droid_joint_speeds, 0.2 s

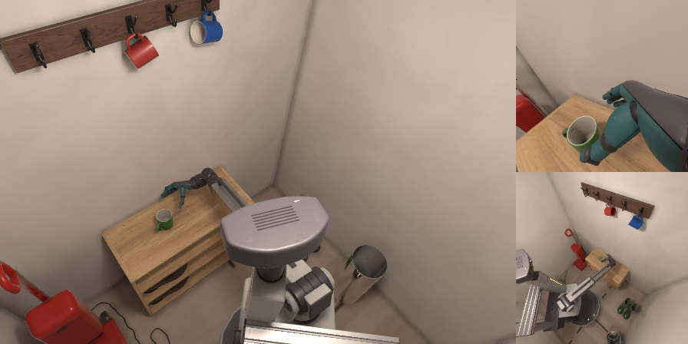R joints -39 75 278 64 -65 -30, 526 633 772, -69 36 -63, 46 89 1, 93, tips 15 -10 122, 21 103 119, 4 105 123, -13 106 119, -28 102 98. Torso joints 588. Camera -368 244 2267, 61 -1 -79, 10 -99 9

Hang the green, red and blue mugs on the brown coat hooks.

[0.04, -0.07, 0.029, 0.12, -0.07, -0.04, 0.00, 0.000, 0.000, 0.000, 0.000, 0.000, 0.000, 0.000, 0.000, 0.000, 0.000, 0.000, 0.000, 0.000, 0.000, 0.000, 0.000]
